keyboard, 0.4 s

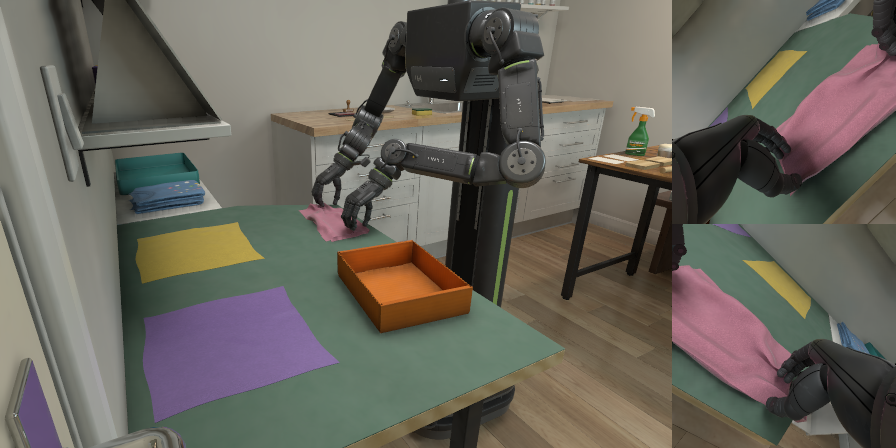R -28 411 1218, -2 100 -1, -92 -2 -38, 28, tips 13 19 105, 17 60 106, 4 60 106, -10 60 103, -23 62 92. L 51 408 1034, -2 100 0, 94 2 35, 29, tips 12 -19 105, 18 -60 105, 3 -60 105, -10 -60 102, -23 -62 92. Base. Camera 435, 0 37 93, 100 1 0

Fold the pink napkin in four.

R> f2 x1 L> f2 x1
